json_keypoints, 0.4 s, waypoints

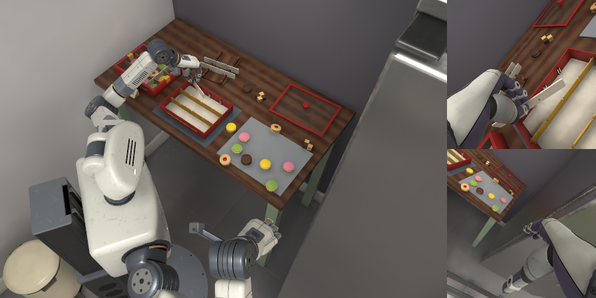R 320 -230 336, 0 0 -100, 82 57 0, 96, tips 15 -12 123, 21 106 124, 4 106 125, -13 107 122, -28 104 102. L 397 573 99, 5 -1 -100, -99 -15 -5, 0, tips 15 -40 124, 24 -53 125, 6 -53 125, -10 -43 56, -22 -42 51. Base. Camera 166 -507 1238, 17 52 -83, 94 -33 -1
{"right": {"points": [319.9, -230.4, 455.5, 272.6, -263.5, 335.4, 367.6, -197.0, 335.6], "thumb": [15.0, -12.0, 123.1], "index": [21.1, 105.7, 124.2], "middle": [4.0, 106.3, 125.3], "ring": [-12.5, 106.7, 121.6], "little": [-28.1, 104.4, 102.2]}, "left": {"points": [390.1, 574.6, 218.5, 386.8, 571.8, 98.2, 406.5, 574.8, 99.2], "thumb": [15.0, -40.2, 123.6], "index": [23.7, -53.4, 125.1], "middle": [6.5, -52.6, 124.8], "ring": [-10.4, -42.7, 55.7], "little": [-21.8, -42.0, 51.1]}, "base": [0.0, 0.0, 0.000]}

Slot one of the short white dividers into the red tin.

{"left": {"points": [369.3, 563.1, 217.7, 365.8, 562.2, 97.3, 384.6, 554.6, 98.6], "thumb": [16.0, -49.2, 120.6], "index": [22.7, -49.2, 123.6], "middle": [5.6, -47.9, 122.9], "ring": [-10.7, -43.1, 55.5], "little": [-21.4, -41.9, 51.1]}, "base": [0.0, 0.1, 0.001]}
